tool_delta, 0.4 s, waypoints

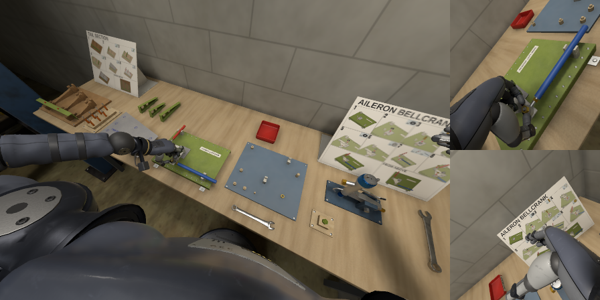R 486 254 212, -49 43 76, 87 29 40, 96, tips 15 -12 123, 21 106 124, 4 106 125, -13 107 122, -28 104 102. L -232 570 334, 0 100 0, -78 0 -62, 10, tips 18 -29 106, 18 -64 108, 7 -44 74, -10 -40 66, -21 -39 59. Base. Head 17 56. Camera 613, 0 83 56, 100 0 0

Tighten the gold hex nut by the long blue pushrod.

R500500500501500500500 L499500501500501453499t500500500i500500500m500500500r500500500l500500500 B500500500
